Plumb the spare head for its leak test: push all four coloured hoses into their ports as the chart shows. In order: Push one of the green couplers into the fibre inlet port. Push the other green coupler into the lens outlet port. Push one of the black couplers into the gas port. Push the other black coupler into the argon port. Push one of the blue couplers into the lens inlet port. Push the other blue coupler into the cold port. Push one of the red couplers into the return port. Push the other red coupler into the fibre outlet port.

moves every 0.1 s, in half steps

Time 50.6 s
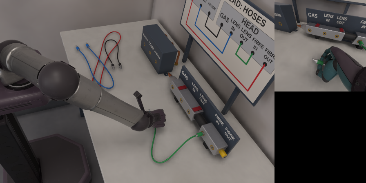C547 R534714408485587547595500532003t518533606i518559608m507544563r490542557l479541551e458607354

hold
hold
R500474502502508500500
R504450502502518500500t501507497i502491496r500501499
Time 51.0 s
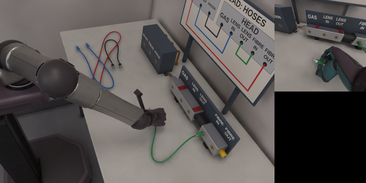C547 R535711408485587548596500529004t518533606i518559608m507545563r490542556l478541551e458606355

R508440501504530500500
R510448499506538501500t500508496
R511462495506544501500
R509474493506544501500
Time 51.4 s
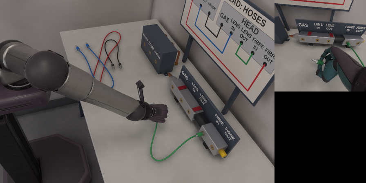C547 R537702408497585553600500507004t517533606i519559608m507545563r490543556l478541551e453599354

R509482493506544501500
R509488495506546501500
R511494493506546499500
R511496493506546499500
